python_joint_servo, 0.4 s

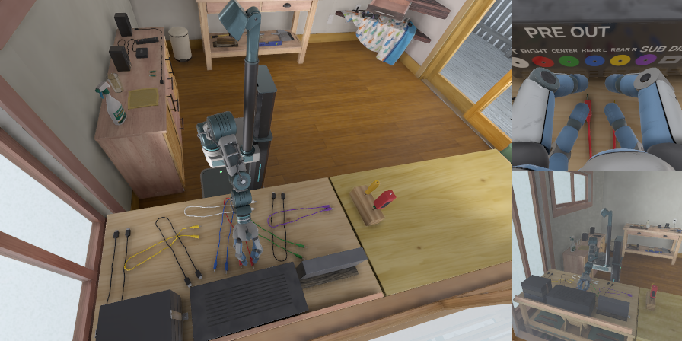R joints -67 -36 33 105 10 -5 145, 48 731 84, 0 74 -67, 71 -48 -52, 37, tips 0 -28 158, 28 0 158, 0 28 158, -28 0 158. Torso joints 557. Base. Camera 140 970 1083, -18 -54 -82, -97 22 7
arm.servo_j([-1.176, -0.629, 0.583, 1.831, 0.179, -0.096, 2.532])
arm.gripper.move(0.037)
arm.move_thumb(0.000, -0.028, 0.158)
arm.move_index(0.028, 0.000, 0.158)
arm.move_middle(0.000, 0.028, 0.158)
arm.move_ring(-0.028, 0.000, 0.158)
torso.move(0.557)
base.move(0.000, 0.000, 0.000)

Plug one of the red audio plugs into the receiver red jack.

arm.servo_j([-1.185, -0.620, 0.625, 1.806, 0.165, -0.086, 2.531])
